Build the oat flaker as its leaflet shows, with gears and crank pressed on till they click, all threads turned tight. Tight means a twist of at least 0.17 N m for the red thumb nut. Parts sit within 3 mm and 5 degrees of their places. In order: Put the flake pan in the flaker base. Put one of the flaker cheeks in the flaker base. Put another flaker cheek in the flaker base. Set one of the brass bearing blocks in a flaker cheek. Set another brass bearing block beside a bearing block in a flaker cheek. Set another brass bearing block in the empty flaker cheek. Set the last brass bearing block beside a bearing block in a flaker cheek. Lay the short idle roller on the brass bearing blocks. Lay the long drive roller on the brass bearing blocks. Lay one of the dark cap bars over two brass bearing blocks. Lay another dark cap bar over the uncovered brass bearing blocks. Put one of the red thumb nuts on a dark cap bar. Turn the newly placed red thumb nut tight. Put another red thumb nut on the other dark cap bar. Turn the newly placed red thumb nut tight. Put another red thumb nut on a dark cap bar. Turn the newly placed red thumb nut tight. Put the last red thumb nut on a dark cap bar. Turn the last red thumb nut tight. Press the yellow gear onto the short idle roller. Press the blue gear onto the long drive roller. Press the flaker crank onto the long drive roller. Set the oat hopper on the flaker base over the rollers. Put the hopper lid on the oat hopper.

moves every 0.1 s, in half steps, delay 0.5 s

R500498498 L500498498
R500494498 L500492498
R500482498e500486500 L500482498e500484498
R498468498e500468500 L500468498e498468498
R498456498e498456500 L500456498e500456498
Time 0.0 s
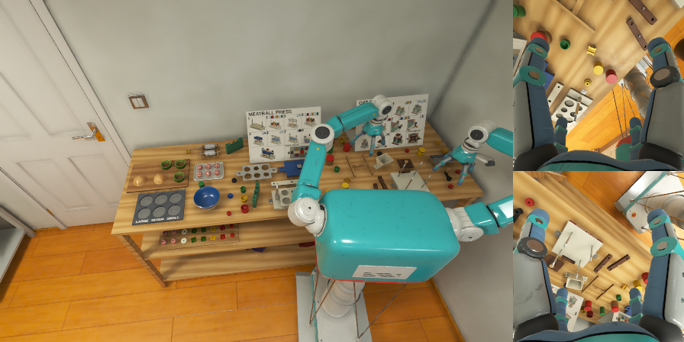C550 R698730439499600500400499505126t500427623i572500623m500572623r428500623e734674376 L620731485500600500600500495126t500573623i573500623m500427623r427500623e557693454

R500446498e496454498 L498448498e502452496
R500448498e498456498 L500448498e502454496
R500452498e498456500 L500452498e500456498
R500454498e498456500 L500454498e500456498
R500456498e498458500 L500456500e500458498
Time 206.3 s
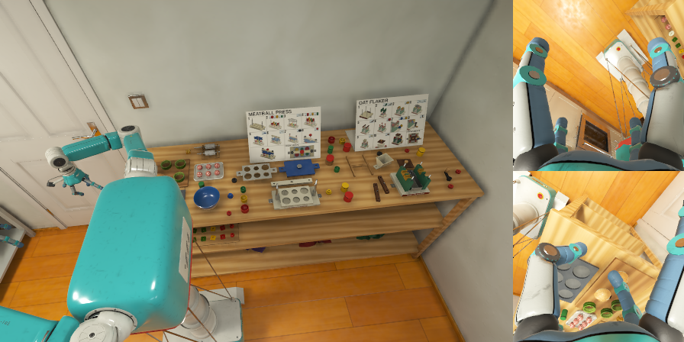C550 R290748439500600500512500599039t500473623i596500608m500526623r404500608e349707480 L283700344500600500490500599126t500573623i573500623m500427623r427500623e325659288

B500500500
R502504499e500510500 L502504499e500508500
R500520500e499526498 L500520500e500522500
R502536499e499542498 L500534500e499536498
R503544501e501548497 L502544499e497544497
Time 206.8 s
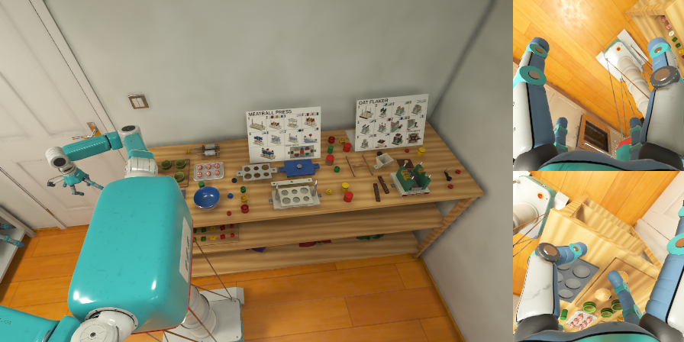C550 R290748439500600500512500599039t500473623i596500608m500526623r404500608e349707480 L283699344500600500490500599126t500573623i573500623m500427623r427500623e325659288

R503546501e502548499 L502548499e497544497
R502542499e500546500 L502542499e499540498
R502538499e499546498 L503538501e500542500
R502536499e499544498 L503536501e498542501
R503536501e500542500 L502536499e497540499
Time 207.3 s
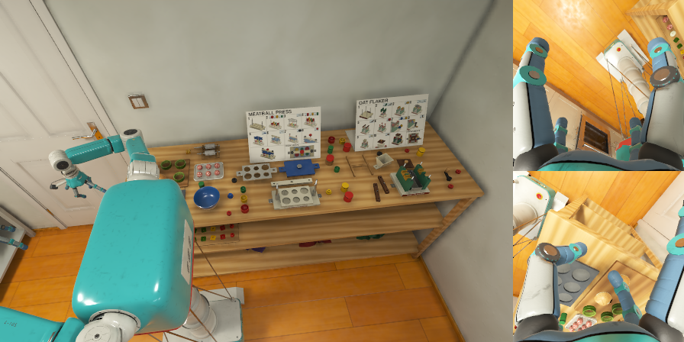C550 R290754439500600500512500599039t500473623i596500608m500526623r404500608e349712480 L283705344500600500490500599126t500573623i573500623m500427623r427500623e325664288

R502536499e500542500 L502534499e499538498
R502534499e497542499 L502532499e500536500
R500524500e497538499 L503524501e501534502
Re497522499 Le501520504
hold
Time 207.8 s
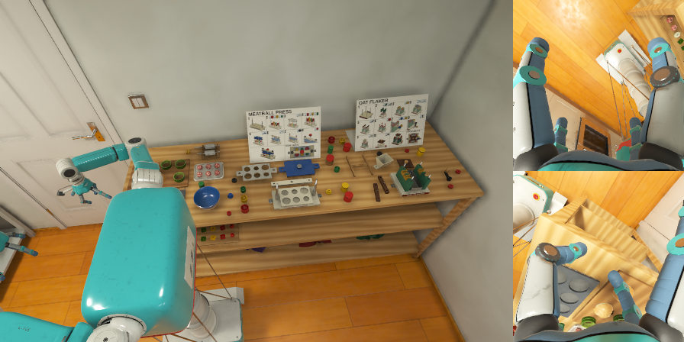C550 R290767439500600500512500599039t500473623i596500608m500526623r404500608e350725479 L283718344500600500490500599126t500573623i573500623m500427623r427500623e324676287

R503496501
hold
L502500499
hold
R506494504
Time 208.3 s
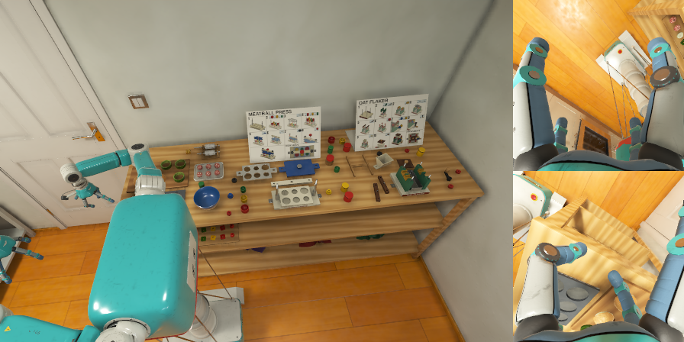C550 R290773439500600500511500599039t500473623i596500608m500526623r404500608e349735479 L283724344500600500490500599126t500573623i573500623m500427623r427500623e324684287

R510488511e511476513
R522488528500498500500e527460524
R535488545500496500500e550456534
R548494566500494500500
R558502582500494500500e587454538
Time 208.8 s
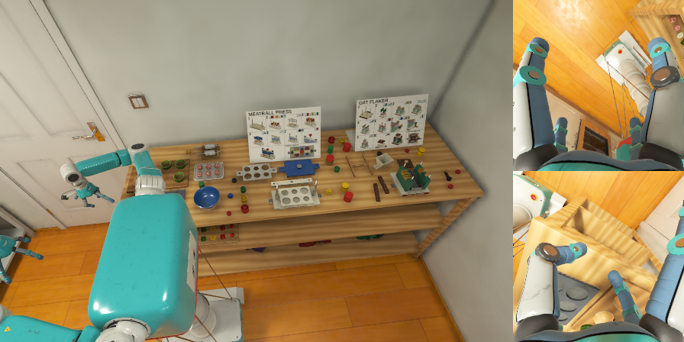C550 R290773439500600500512500599039t500473623i596500608m500526623r404500608e349734479 L283724344500600500490500599126t500573623i573500623m500427623r427500623e324684287

R563504584500494500500e591452532
R562504582500494500500e593478523
R563504584500494500500e592504515
R565506590499494498500e585514509
R567508591501494497500
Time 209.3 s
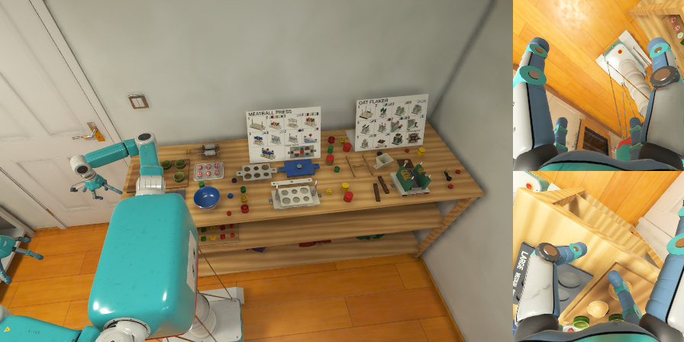C550 R299771451500600500508500600039t500473623i596500608m500526623r404500608e360725486 L283724344500600500490500599126t500573623i573500623m500427623r427500623e324684287

R567506589502494499500
R566506587502494499500
R566506587501494497500
R564506588499492498500
R564506588500492500500
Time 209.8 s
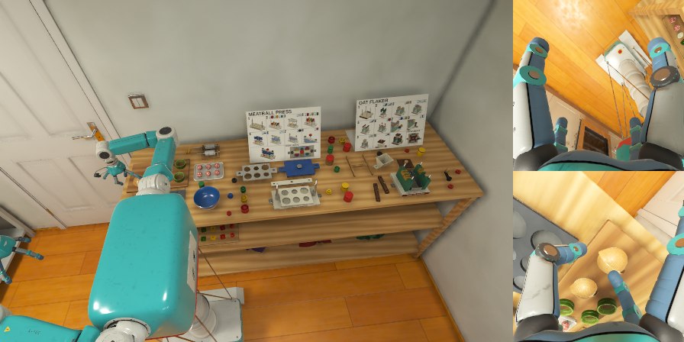C550 R316773475500600499502501600039t500473623i596500608m500526623r404500608e385720491 L283724344500600500490500599126t500573623i573500623m500427623r427500623e324684287

R566506587500494500500
R565506585502494499500
R563506586502494499500e529506492
R563506586499492498500e521508493
R563506586499492498500
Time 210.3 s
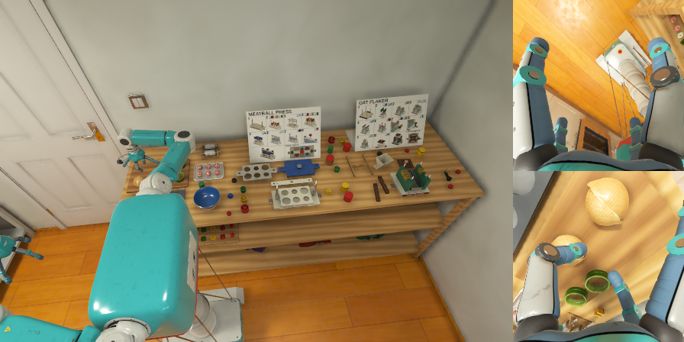C550 R334775499500600499496501600039t500473623i596500608m500526623r404500608e404726490 L283724344500600500490500599126t500573623i573500623m500427623r427500623e324684287

R563506586500494500500
R565506585500494500500
R563506586502492499500
R560508583502492499500
R556510576500494500500
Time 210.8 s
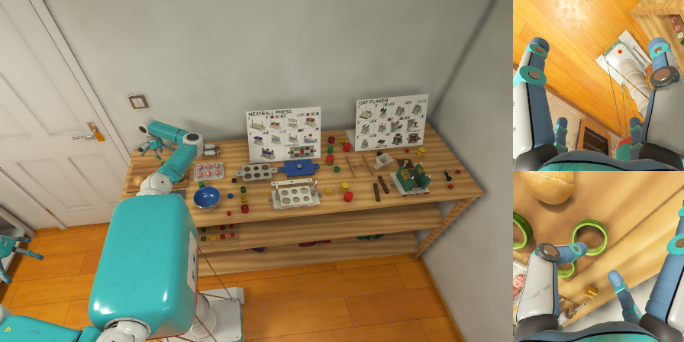C550 R351778523500600499489501599039t500473623i596500608m500526623r404500608e414728487 L283724344500600500490500599126t500573623i573500623m500427623r427500623e324684287

R544514561500496500500
R532520544502496499500
R519520525
R508516510
R503508503500500500500
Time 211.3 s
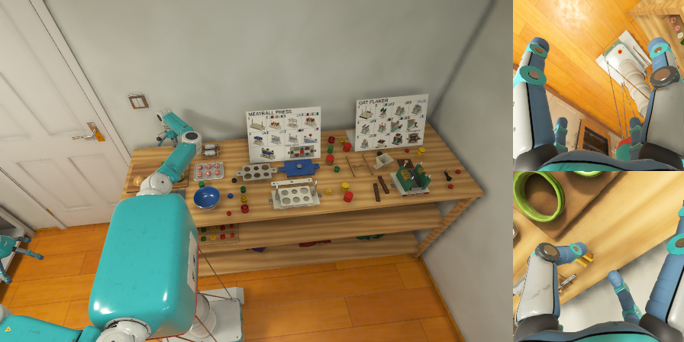C550 R369780546500600499483501599039t500473623i596500608m500526623r404500608e413726488 L283724344500600500490500599126t500573623i573500623m500427623r427500623e324684287

hold
hold
hold
hold
hold
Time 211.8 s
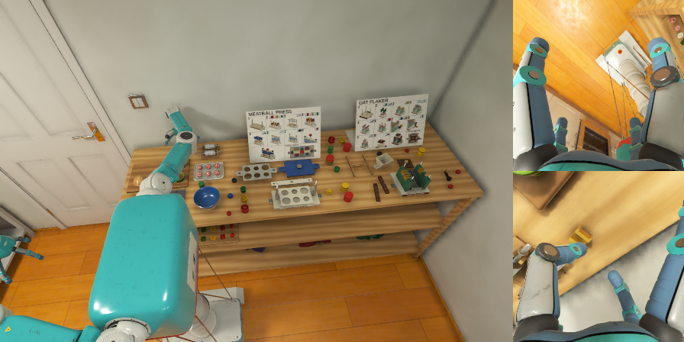C550 R375785554500600500481500598039t500473623i596500608m500526623r404500608e406727489 L283724344500600500490500599126t500573623i573500623m500427623r427500623e324684287

R501498497
hold
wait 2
R504506494501498496500
R509516489502496489500
R515526482505494484500
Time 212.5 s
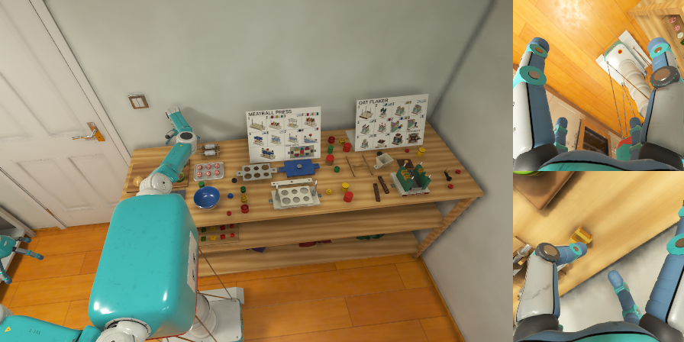C550 R375785554500600500481500598039t500473623i596500608m500526623r404500608e406727489 L283724344500600500490500599126t500573623i573500623m500427623r427500623e324684287

R516534480506492481500
R515534482504494482500
R511528488502496489500
R507522496501498496500
R506520500
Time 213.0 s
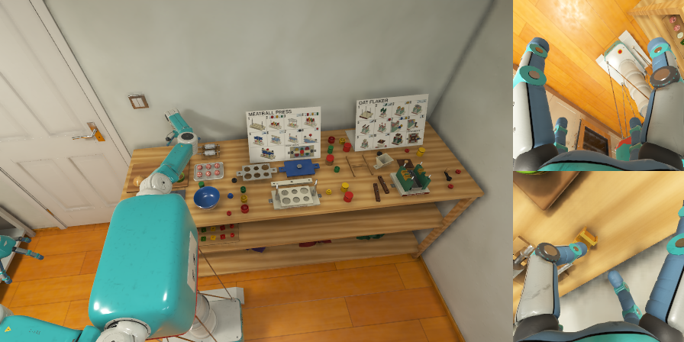C550 R376788553506600501479500598039t500473623i596500608m500526623r404500608e407728489 L283724344500600500490500599126t500573623i573500623m500427623r427500623e324684287

R504514501
R502510499
R502504499
hold
hold
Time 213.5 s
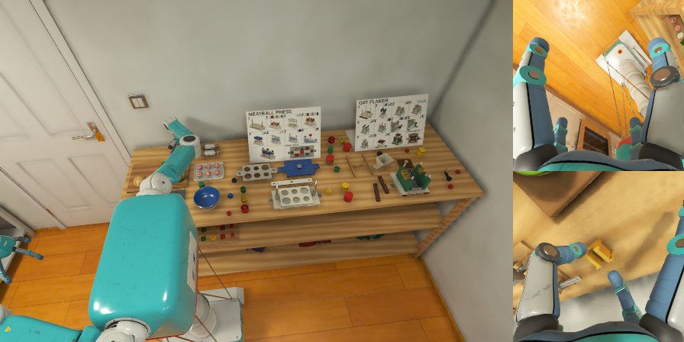C550 R379796549517599505475500597039t500473623i596500608m500526623r404500608e410731487 L283724344500600500490500599126t500573623i573500623m500427623r427500623e324684287

hold
Rt500504500m500495500
hold
Rt500505500
Rt500505500m500495500
